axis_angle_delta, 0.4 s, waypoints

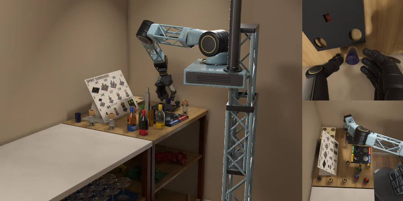R 493 -691 64, -14 -23 -96, 88 -48 -1, 53, tips 0 -39 176, 30 37 178, 0 38 178, -30 37 178. Base. Camera -310 2367 827, 28 -93 -24, -96 -29 1

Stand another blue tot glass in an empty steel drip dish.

position: 0.1 0.0 -1.3; rotation: -0.59 -0.77 0.24 0.2; gripper: 5.4; thumb: 0.0 0.0 0.0; index: 0.0 0.0 0.0; middle: 0.0 0.0 0.0; ring: 0.0 0.0 0.0
base: 0.0 0.0 0.0
